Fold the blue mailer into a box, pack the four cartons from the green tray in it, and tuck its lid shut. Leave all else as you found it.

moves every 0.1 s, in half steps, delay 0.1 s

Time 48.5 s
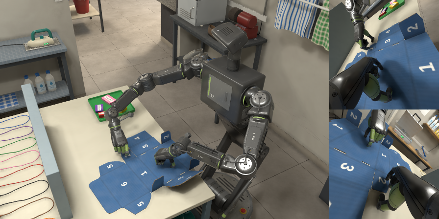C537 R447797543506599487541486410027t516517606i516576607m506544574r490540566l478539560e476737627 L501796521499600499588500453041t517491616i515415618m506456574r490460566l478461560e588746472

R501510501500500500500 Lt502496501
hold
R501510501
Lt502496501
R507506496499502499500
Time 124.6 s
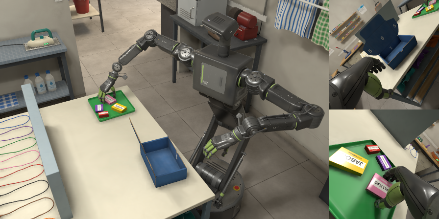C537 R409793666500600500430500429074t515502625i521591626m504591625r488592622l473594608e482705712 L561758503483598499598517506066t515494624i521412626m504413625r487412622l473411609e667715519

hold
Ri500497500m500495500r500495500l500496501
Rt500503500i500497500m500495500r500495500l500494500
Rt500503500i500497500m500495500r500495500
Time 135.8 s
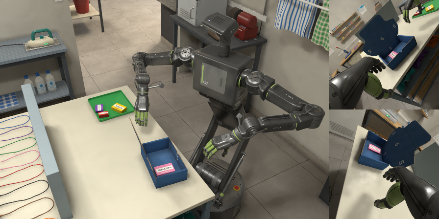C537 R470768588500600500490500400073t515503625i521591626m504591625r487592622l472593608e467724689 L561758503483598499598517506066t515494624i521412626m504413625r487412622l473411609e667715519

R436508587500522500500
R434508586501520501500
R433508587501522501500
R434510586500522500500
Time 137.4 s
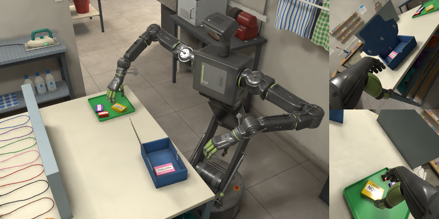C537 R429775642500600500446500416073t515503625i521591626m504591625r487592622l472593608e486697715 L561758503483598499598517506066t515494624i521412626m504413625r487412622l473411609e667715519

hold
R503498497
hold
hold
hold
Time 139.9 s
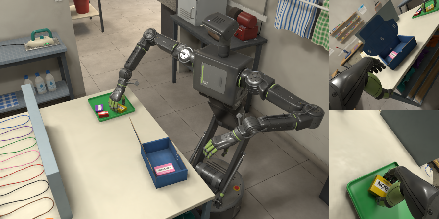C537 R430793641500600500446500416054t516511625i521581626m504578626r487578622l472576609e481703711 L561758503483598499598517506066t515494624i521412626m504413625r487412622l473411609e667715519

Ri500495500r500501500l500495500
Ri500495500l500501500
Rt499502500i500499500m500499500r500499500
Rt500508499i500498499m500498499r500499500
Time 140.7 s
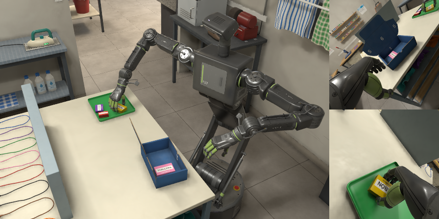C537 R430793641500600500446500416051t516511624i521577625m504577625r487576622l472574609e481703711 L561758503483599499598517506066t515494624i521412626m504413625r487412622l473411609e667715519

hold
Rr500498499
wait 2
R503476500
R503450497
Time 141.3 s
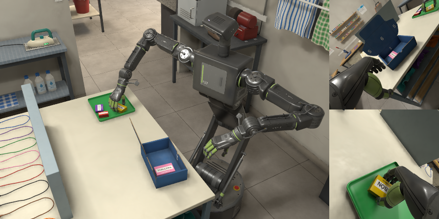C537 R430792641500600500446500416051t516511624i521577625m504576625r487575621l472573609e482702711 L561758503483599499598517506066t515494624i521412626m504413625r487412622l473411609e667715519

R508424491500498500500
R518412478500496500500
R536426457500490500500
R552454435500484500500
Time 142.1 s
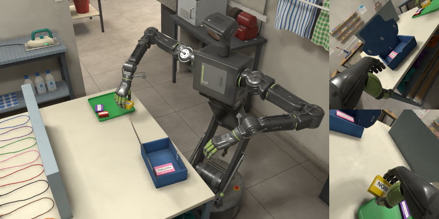C537 R447772619500600501463500407051t516511624i521576625m504576625r487575621l472573609e480703710 L561758503483599499598517506066t515494624i521412626m504413625r487412622l473411609e667715519

R565488420499480499500
R565488420500480500500
R565488420500480500500
R563488420499480501500e462556437
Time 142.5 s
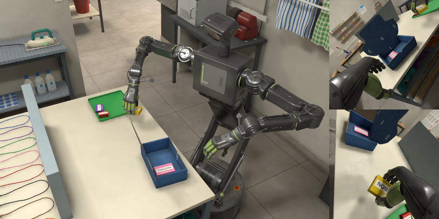C537 R463769599500600500479500402051t516511624i521576625m504576625r487575621l472573609e472716700 L561758503483599499598517506066t515494624i521412626m504413625r487412622l473411609e667715519

R565488420497480500500
R565488420499480499500
R563490420500478500500
R561490418500478500500
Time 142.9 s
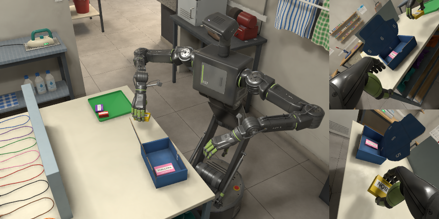C537 R474768583500600500493500400051t516511624i521576625m504576625r487575621l472573609e465727683 L561758503483599499598517506066t515494624i521412626m504413625r487412622l473411609e667715519

R557492417500478500500
R554494414499478501500
R550496412500478500500e493522393
R546496410499476499500
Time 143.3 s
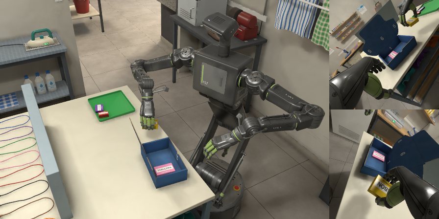C537 R486767564500600501510501400051t516511624i521576625m504576625r487575621l472573609e462735659 L561758503483599499598517506066t515494624i521412626m504413625r487412622l473411609e667715519

R546496410497476500500
R547498412499478501500
R545500412500478500500
R543504416499478499500
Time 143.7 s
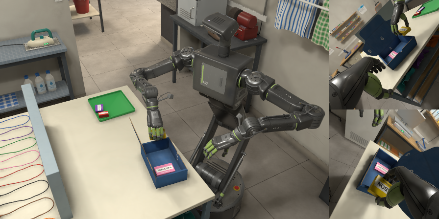C537 R497767541500600501529501404051t516511624i521576625m504576625r487575621l472573609e465737636 L561758503483598499598517506066t515494624i521412626m504413625r487412622l473411609e667715519

R532516442497484500500
R516524473499492501500
R505518493
hold
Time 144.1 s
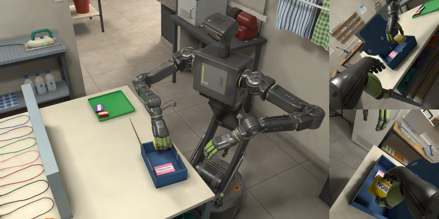C537 R501771535500600501535501406051t516511624i521576625m504576625r487575621l472573609e469739628 L561758503483598499598517506066t515494624i521412626m504413625r487412622l473411609e667715519

hold
hold
hold
hold
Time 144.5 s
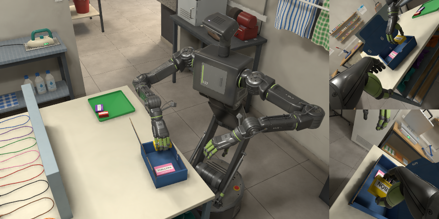C537 R501771535500600500535500406051t516511624i521576625m504576625r487575621l472573609e469739628 L561758503483598499598517506066t515494624i521412626m504413625r487412622l473411609e667715519

R498496504
R497496505
Rt501513499m500497500r500499500l500499500
hold
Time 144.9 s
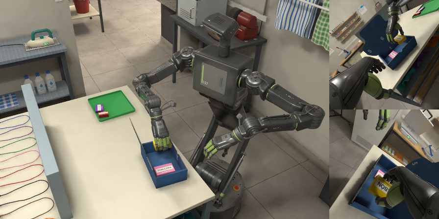C537 R500771535500600500535500406051t516511624i521577625m504576625r487575621l472573609e469739628 L561758503483598499598517506066t515494624i521412626m504413625r487412622l473411609e667715519

hold
R493510504
R484528503500498500500
R486552505
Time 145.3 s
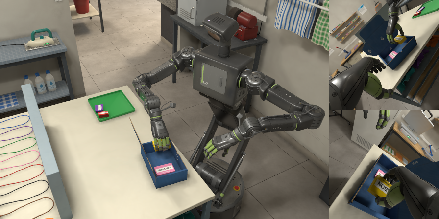C537 R498775535500600500535500406051t516511624i521577625m504576625r487575621l472573609e469740629 L561758503483598499598517506066t515494624i521412626m504413625r487412622l473411609e667715519

R493570504
R497574503
R500564503
R500544503e507514505
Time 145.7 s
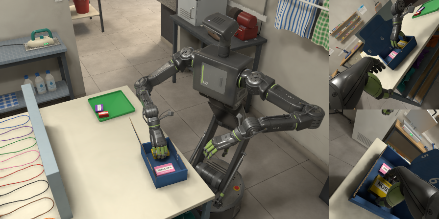C537 R497789535500600501535501406051t516511624i521577625m504576625r487575621l472573609e471747631 L561758503483598499598517506066t515494624i521412626m504413625r487412622l473411609e667715519

R501526504t500510499i499494499e503506503
R500510503t500503500i500498500m500499500r500499500
Rt500499500i500501500m500501500r500501500l500501500
Rt500497500i500503500m500504500r500504500l500504500
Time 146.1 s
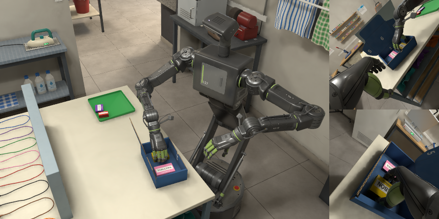C537 R498793535500600500535500406052t516509624i521577625m504576625r487575621l472573609e472748631 L561758503483598499598517506066t515494624i521412626m504413625r487412622l473411609e667715519

Rt500495500i500505500m500506500r500506500l500505500
Rt500492500i500512500m500513500r500512500l500516500
Rt499496500i500513500m500513500
Ri500511500m500512500
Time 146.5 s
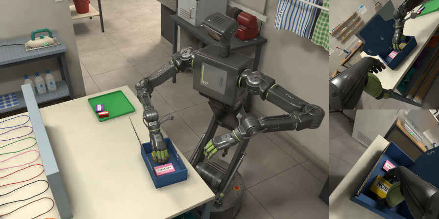C537 R498793535500600500535500406069t516504625i521589626m504588625r487587621l472589609e472748631 L561758503483598499598517506066t515494624i521412626m504413625r487412622l473411609e667715519

Ri500506499m500508500
Rt499501500i500498500m500503500
Rt500505500i500497500m500498500
R500498503t500509500i500495501m500495500
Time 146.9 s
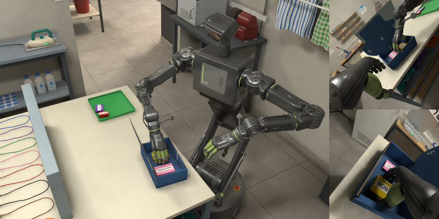C537 R498793535500600500535500406070t515506625i521590625m504591625r487588621l472590609e472748631 L561758503483598499598517506066t515494624i521412626m504413625r487412622l473411609e667715519

R500492503t501512500i500495501m500494501
R500470503t500497500i500498500m500497501
R499444501t500493500
R498418504500502500500t499491500m500501500
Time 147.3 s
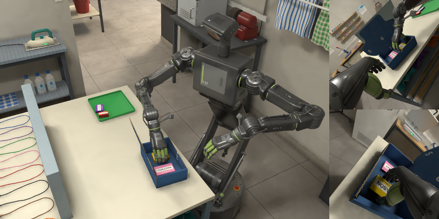C537 R497787535500600500535500406063t515509625i521587626m504587626r487588621l472590609e471746631 L561758503483598499598517506066t515494624i521412626m504413625r487412622l473411609e667715519

R497404511500504500500t500501500i500496500m500496500r500495500l500496500
R487412533500514500500t500504500i500499500m500499500l500495500
R477432558500526500500t500503500i500496500m500496500l500497500
R470460575500534500500i500499500m500499500
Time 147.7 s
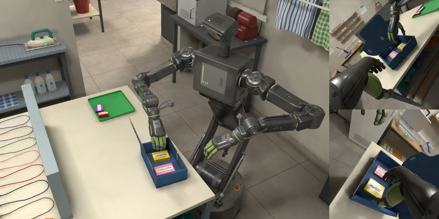C537 R495769542499600500525500403061t515509625i521585626m504585626r487584621l472585609e466739636 L561758503483598499598517506066t515494624i521412626m504413625r487412622l473411609e667715519

R467484580500536500500t500504500i500496500m500497500
R467494580500536500500t500501500i500499500m500499500
R467494580501538499500t500506500i500497500m500498500e488486580
R467494580501538499500t500499500i500501500m500500499
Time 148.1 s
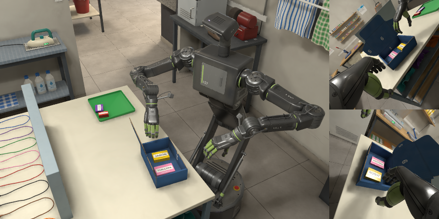C537 R488767559500600500497500400056t515512625i521582626m504583626r487583621l472586609e463737654 L561758503483598499598517506066t515494624i521412626m504413625r487412622l473411609e667715519

R467496580500536500500t500499500
R462498580500536500500m500501500
R452498581501536501500
R439500579501534501500
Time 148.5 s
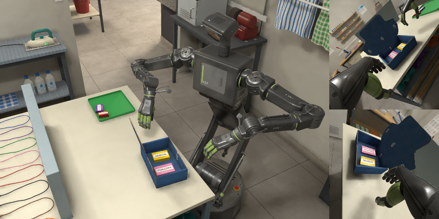C537 R477767579499600500466500406057t515511625i521583626m504583625r487583621l472586609e463732672 L561758503483598499598517506066t515494624i521412626m504413625r487412622l473411609e667715519

R428504575500534500500
R421506571501532499500
R418506568501530499500
R419506565500530500500
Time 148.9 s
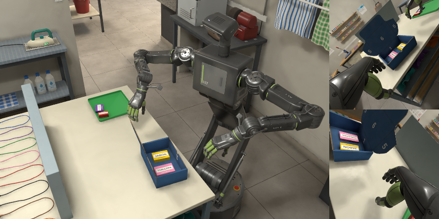C537 R462768592500600500447500415057t515511625i521583626m504583625r487583621l472586609e467724689 L561758503483598499598517506066t515494624i521412626m504413625r487412622l473411609e667715519

R419506565501530501500
R418506568501530501500
R418506568500530500500
R418506568499530501500
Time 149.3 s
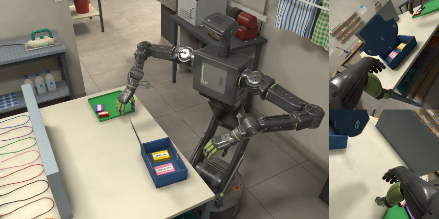C537 R442770608501600500427500431057t515511625i521583626m504583625r487583621l472586609e472716700 L561758503483598499598517506066t515494624i521412626m504413625r487412622l473411609e667715519

R418506568500530503500
R420506566501530501500
R419506565500530500500
R419506565500530500500
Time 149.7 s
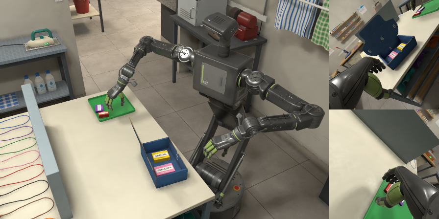C537 R426772620500600500415500447057t515511625i521583626m504583625r487583621l472586609e475711704 L561758503483598499598517506066t515494624i521412626m504413625r487412622l473411609e667715519

R420506566501530501500
R420506566501530501500
R420504566501530501500
R427504560500528503500
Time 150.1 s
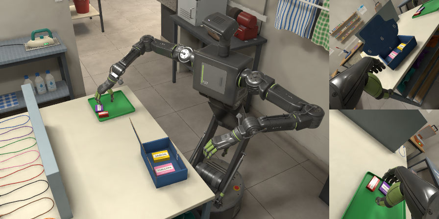C537 R405774637501600500405501470057t515511625i521583626m504583625r487583621l472586609e475711704 L561758503483598499598517506066t515494624i521412626m504413625r487412622l473411609e667715519

R438504550500524503500
R463500531500514500500
hold
R503496500
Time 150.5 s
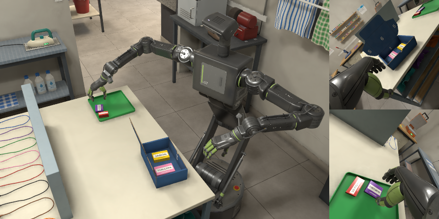C537 R398775642501600500402501479057t515511625i521583626m504583625r487583621l472586609e474713703 L561758503483599499598517506066t515494624i521412626m504413625r487412622l473411609e667715519

hold
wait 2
R503498500
R504498499
hold
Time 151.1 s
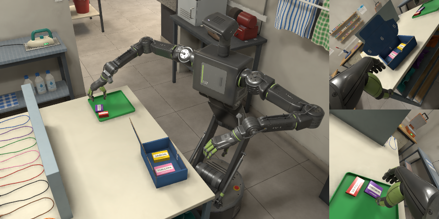C537 R399775642500600500402500479057t515511625i521583626m504583625r487583621l472586609e474713703 L561758503483599499598517506066t515494624i521412626m504413625r487412622l473411609e667715519

hold
R503496500
hold
R503506500t500503500i500499500m500499500r500499500l500498500
R500522500t500507500i500496500m500498500
R499540501t500502500i500499500m500499500l500499500
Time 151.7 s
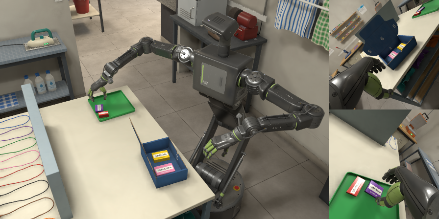C537 R399777641501600500402501478054t515513625i521582626m504582625r487583621l472584609e474714703 L561758503483598499598517506066t515494624i521412626m504413625r487412622l473411609e667715519

R497554503t500499500
R499556501
R501542501
R507524502
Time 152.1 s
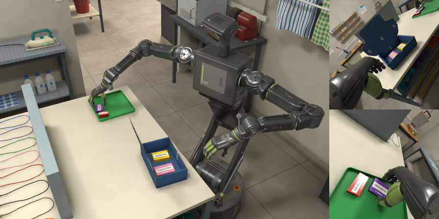C537 R398788642501600500402501479054t515513625i521581626m504582625r487583621l472584609e473718701 L561758503483599499598517506066t515494624i521412626m504413625r487412622l473411609e667715519

R514510504
R518502505
R521498505
R521498505
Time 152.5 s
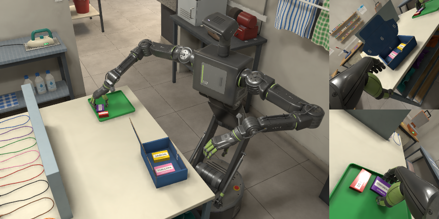C537 R401790642500600500402500479054t515513625i521582626m504582625r487583621l472584609e474716702 L561758503483598499598517506066t515494624i521412626m504413625r487412622l473411609e667715519

R520498504
R513504502
R501516501
R494518500t500504500r500495500l500495500
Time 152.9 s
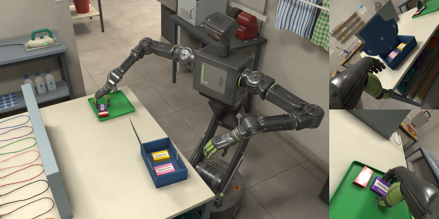C537 R403791643500600500402500479055t515513625i521582626m504582625r487583621l472584609e474715703 L561758503483598499598517506066t515494624i521412626m504413625r487412622l473411609e667715519

R493508498
R496498498t500504500r500495500
R497496500t500504500r500495500l500496500
Rt500504500r500495500l500495500
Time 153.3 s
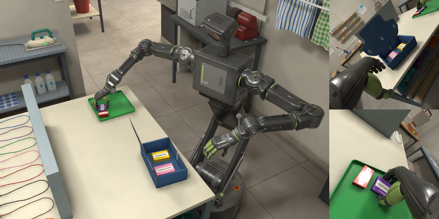C537 R402793643501600500402501479051t515516625i521582626m504582625r487577622l472579609e473717702 L561758503483599499598517506066t515494624i521412626m504413625r487412622l473411609e667715519

R500498500t500503499i500498500m500499500r500499500l500499500
Rt500507499i500496500m500498500r500499500
Rt500511498i500494499m500497499
Rl500501500
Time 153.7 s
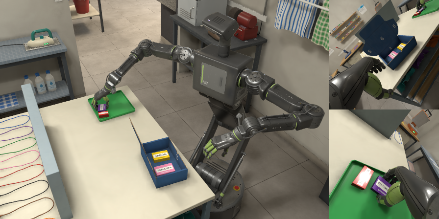C537 R401793642500600500402500479046t516519624i521580625m504580625r487577622l472578609e473717702 L561758503483599499598517506066t515494624i521412626m504413625r487412622l473411609e667715519

R503484500t500511498i500493499m500496499r501497500l500499500
R503460500l500498500
R507432496
R518412487500494500500r500497499
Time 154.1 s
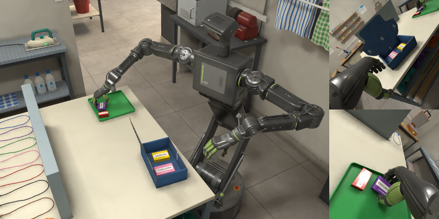C537 R402786642500600500402500479045t516519624i521580625m504579625r487577622l472576609e474714703 L561758503483599499598517506066t515494624i521412626m504413625r487412622l473411609e667715519

R538418471500486500500
R564446451500478500500
R577470436500472500500
R583484434500468500500
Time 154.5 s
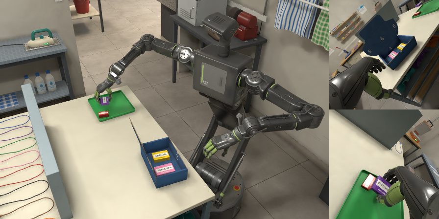C537 R416773631500600500408500461045t516519624i521580625m504579625r487577621l472576609e476709706 L561758503483599499598517506066t515494624i521412626m504413625r487412622l473411609e667715519

R584488432500468500500
R584490432499468499500
R584490432499468499500
R584490432499470499500
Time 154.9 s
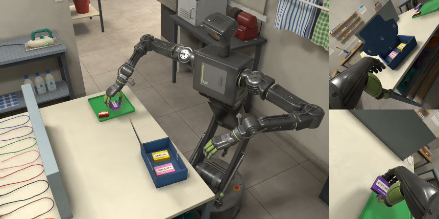C537 R434771616500600500420500440045t516519624i521580625m504579625r487577621l472576609e475711704 L561758503483599499598517506066t515494624i521412626m504413625r487412622l473411609e667715519

R584490432500468500500
R582490432500468500500e479528471
R583490431499470499500
R584490432499470499500
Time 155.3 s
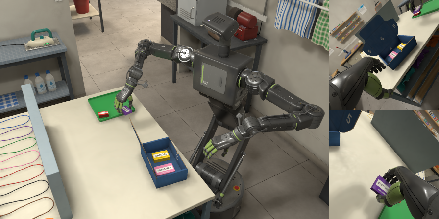C537 R452769600500600500436500423045t516519624i521580625m504579625r487577621l472576609e471717698 L561758503483599499598517506066t515494624i521412626m504413625r487412622l473411609e667715519

R584492435501468499500
R583490434500468500500
R582490432499468499500
R582490432499468499500
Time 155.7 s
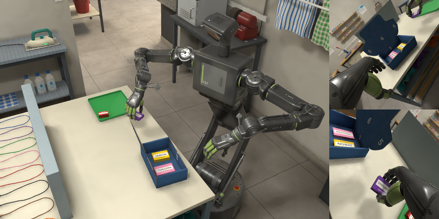C537 R468768587500600500453500411045t516519624i521580625m504579625r487577621l472576609e466727685 L561758503483599499598517506066t515494624i521412626m504413625r487412622l473411609e667715519

R576492426500468500500
R567492419500468500500
R556494412499470499500
R546498408499470499500e497518395
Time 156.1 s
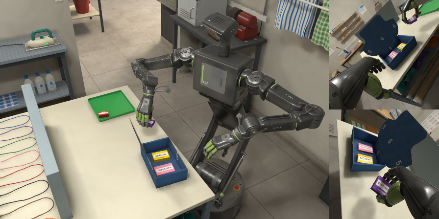C537 R483766567500600500479500402045t516519624i521580625m504579625r487577621l472576609e463736664 L561758503483598499598517506066t515494624i521412626m504413625r487412622l473411609e667715519

R539498403500468500500
R535498401497468500500
R537498403497470500500
R537496403499470499500
